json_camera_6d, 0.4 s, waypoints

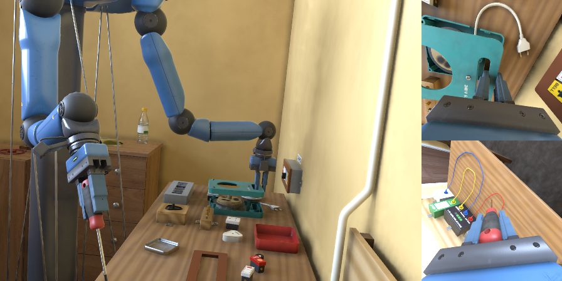R -225 135 845, 26 90 -35, -63 43 64, 33. L 189 183 1658, -8 99 14, 100 8 3, 16. Base. Camera 489, 9 -99 -14
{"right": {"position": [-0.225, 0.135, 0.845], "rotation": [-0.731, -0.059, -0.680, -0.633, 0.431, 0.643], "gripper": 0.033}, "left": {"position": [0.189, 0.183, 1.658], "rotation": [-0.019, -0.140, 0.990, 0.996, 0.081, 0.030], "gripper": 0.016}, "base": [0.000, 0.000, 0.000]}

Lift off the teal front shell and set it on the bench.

{"right": {"position": [-0.226, 0.135, 0.845], "rotation": [-0.731, -0.058, -0.680, -0.633, 0.431, 0.643], "gripper": 0.000}, "left": {"position": [0.114, 0.179, 1.536], "rotation": [-0.290, -0.157, 0.944, 0.953, 0.044, 0.300], "gripper": 0.000}, "base": [0.000, 0.000, 0.000]}
